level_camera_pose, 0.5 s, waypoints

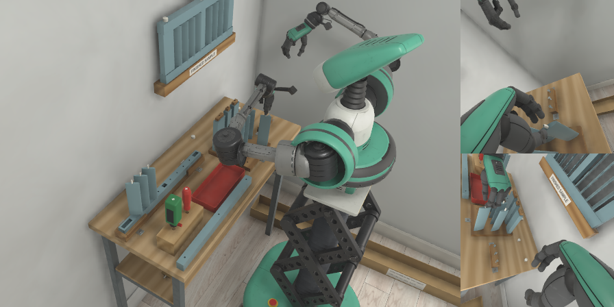R 335 973 1717, 0 100 0, -96 0 -27, 37, tips 14 21 124, 24 73 125, 6 74 126, -10 40 66, -22 39 60. L 211 1080 1449, 0 100 0, -17 0 -99, 17, tips 15 -31 124, 24 -63 125, 7 -63 125, -10 -40 67, -22 -39 60. Base. Camera 1291, 4 68 74, 100 -6 0
R584743679500600500404500473037t500500500i500500500m500500500r500500500l500500500 L553770612500600500483500401017t500500500i500500500m500500500r500500500l500500500 B500500500

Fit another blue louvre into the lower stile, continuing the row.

R584743679500600501404500473038 L553779612500600500484500401016m499500500
